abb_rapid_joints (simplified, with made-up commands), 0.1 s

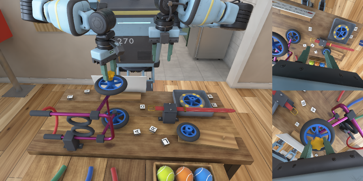R joints 133 27 -101 101 -73 85 16, 469 -95 1061, 1 0 -100, 83 -56 1, 36. L joints 125 33 -80 113 106 -102 81, 409 118 1108, 0 1 -100, 2 100 1, 50. Torso joints 443. Base. Camera 1026 21 1407, -80 -1 -61, -1 100 -1
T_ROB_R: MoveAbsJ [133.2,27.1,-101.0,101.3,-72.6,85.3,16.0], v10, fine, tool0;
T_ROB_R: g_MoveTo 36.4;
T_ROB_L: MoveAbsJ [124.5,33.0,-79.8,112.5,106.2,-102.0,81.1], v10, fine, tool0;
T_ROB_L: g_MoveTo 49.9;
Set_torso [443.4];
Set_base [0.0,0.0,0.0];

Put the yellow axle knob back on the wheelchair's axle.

T_ROB_R: MoveAbsJ [136.0,26.9,-104.3,101.7,-70.5,82.3,41.8], v150, fine, tool0;
T_ROB_R: g_MoveTo 1.3;
T_ROB_L: MoveAbsJ [124.9,33.0,-79.5,112.4,106.5,-102.2,81.1], v20, fine, tool0;
Set_torso [441.5];
Set_base [-0.2,-0.1,0.0];
